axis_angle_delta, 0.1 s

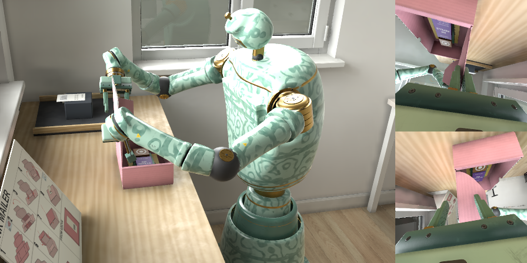R 556 -172 174, 14 77 -62, -99 11 -8, 60. L 589 45 170, -11 -78 -61, 99 -14 -1, 7. Base. Camera 827 1313 839, -33 -83 -45, -94 35 4

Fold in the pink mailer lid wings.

right position: 0.1 1.6 -0.2; rotation: 0.21 0.98 0.01 4.2; gripper: 4.9
left position: 0.0 -0.1 -0.1; rotation: 0.93 0.26 0.27 0.1; gripper: 0.3
base: 0.0 0.0 0.0
